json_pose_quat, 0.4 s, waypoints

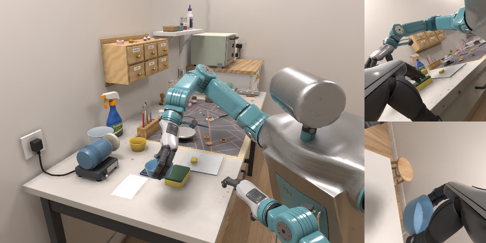R 612 -165 884, 47 -2 -88, 26 96 11, 71, tips 15 3 124, 21 90 125, 4 89 125. L 406 -34 798, -15 -63 -77, -29 77 -57, 96, tips 15 12 123, 21 -105 124, 4 -106 125. Camera 814 469 1293, -37 -85 -37, -92 40 0
{"right": {"position": [0.612, -0.165, 0.884], "rotation": [0.240, 0.141, 0.960, 0.022], "gripper": 0.071, "thumb": [0.015, 0.003, 0.124], "index": [0.021, 0.090, 0.125], "middle": [0.004, 0.089, 0.125]}, "left": {"position": [0.406, -0.034, 0.798], "rotation": [0.118, 0.112, -0.933, 0.321], "gripper": 0.096, "thumb": [0.015, 0.012, 0.123], "index": [0.021, -0.105, 0.124], "middle": [0.004, -0.106, 0.125]}}

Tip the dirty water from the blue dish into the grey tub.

{"right": {"position": [0.593, -0.101, 0.855], "rotation": [0.243, -0.012, 0.970, 0.018], "gripper": 0.056, "thumb": [0.015, 0.009, 0.125], "index": [0.021, 0.086, 0.126], "middle": [0.004, 0.088, 0.125]}, "left": {"index": [0.021, -0.106, 0.125], "middle": [0.004, -0.106, 0.126]}}
